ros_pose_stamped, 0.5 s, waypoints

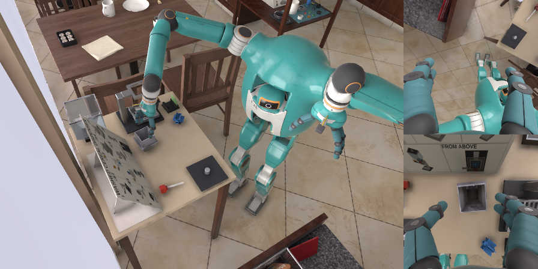R 534 -357 143, 26 -5 -96, -26 -97 -2, 88, tips 0 -53 146, 12 52 147, -12 52 147. L 393 282 482, 0 0 -100, 6 -100 0, 126, tips 0 75 145, 12 -74 147, -12 -74 147. Base. Camera 1039 362 1167, -49 -39 -78, -66 75 4
right_pose: {position: {x: 0.5337, y: -0.3567, z: 0.1430}, orientation: {x: 0.982, y: -0.131, z: 0.133, w: 0.006}}
right_gripper: {position: 0.0881}
right_thumb: {thumb_x: 0.0000, thumb_y: -0.0530, thumb_z: 0.1458}
right_index: {index_x: 0.0115, index_y: 0.0521, index_z: 0.1470}
right_middle: {middle_x: -0.0115, middle_y: 0.0522, middle_z: 0.1470}
left_pose: {position: {x: 0.3926, y: 0.2825, z: 0.4824}, orientation: {x: -1.000, y: -0.029, z: -0.001, w: 0.000}}
left_gripper: {position: 0.1261}
left_thumb: {thumb_x: 0.0000, thumb_y: 0.0751, thumb_z: 0.1454}
left_index: {index_x: 0.0115, index_y: -0.0741, index_z: 0.1465}
left_middle: {middle_x: -0.0115, middle_y: -0.0741, middle_z: 0.1465}
base: {forward: 0.0000, left: 0.0000, turn_left: 0.000}

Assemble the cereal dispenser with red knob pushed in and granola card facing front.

right_pose: {position: {x: 0.5367, y: -0.3598, z: 0.1406}, orientation: {x: 0.984, y: -0.112, z: 0.135, w: 0.010}}
right_gripper: {position: 0.0886}
right_thumb: {thumb_x: 0.0000, thumb_y: -0.0533, thumb_z: 0.1457}
right_index: {index_x: 0.0115, index_y: 0.0524, index_z: 0.1470}
right_middle: {middle_x: -0.0115, middle_y: 0.0525, middle_z: 0.1469}
left_pose: {position: {x: 0.3924, y: 0.2827, z: 0.4824}, orientation: {x: -1.000, y: -0.029, z: -0.001, w: 0.000}}
